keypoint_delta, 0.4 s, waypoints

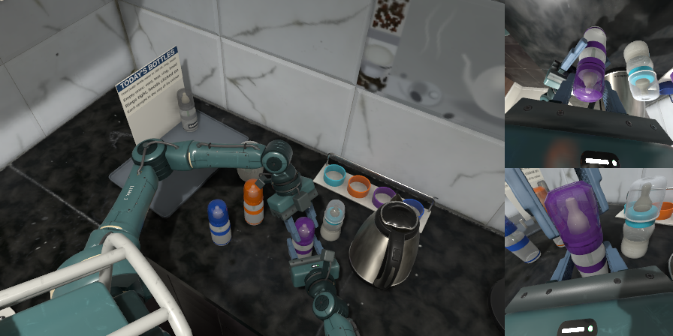R 107 930 527, -20 26 94, 98 0 21, 53. L 109 861 522, 33 86 -38, 76 0 65, 50. Base. Camera 998, -2 77 64, 100 2 0

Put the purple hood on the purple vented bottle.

R500500500508500501494500498 L502511498492501493506500505 B500500500
